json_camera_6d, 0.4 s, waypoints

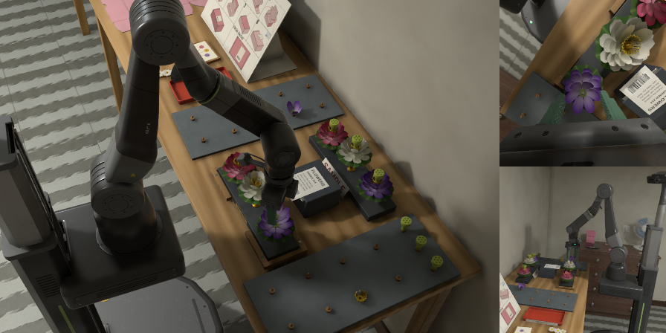R 65 104 1385, -1 65 76, 34 -71 62, 61. Base. Camera 2060, 0 -65 -76
{"arm": {"position": [0.065, 0.104, 1.385], "rotation": [-0.941, -0.261, 0.216, 0.338, -0.711, 0.617], "gripper": 0.061}, "base": [0.000, 0.000, 0.000]}

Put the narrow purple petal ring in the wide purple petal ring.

{"arm": {"position": [0.066, 0.111, 1.392], "rotation": [-0.941, -0.261, 0.216, 0.339, -0.710, 0.617], "gripper": 0.060}, "base": [0.000, 0.000, 0.000]}
